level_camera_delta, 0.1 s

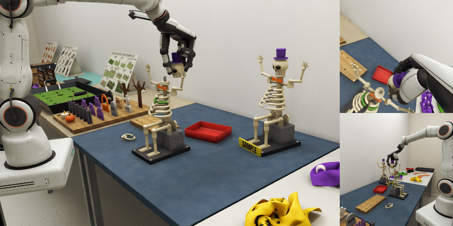R 12 213 1235, -1 100 -2, 75 2 66, 46, tips 22 33 176, 34 100 178, 9 100 177, -14 59 81, -31 59 73. Camera 542, -2 30 95, 100 7 0

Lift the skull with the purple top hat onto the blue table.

R546522496501486500485t502523495i498488497m500489497r499502499l500500499
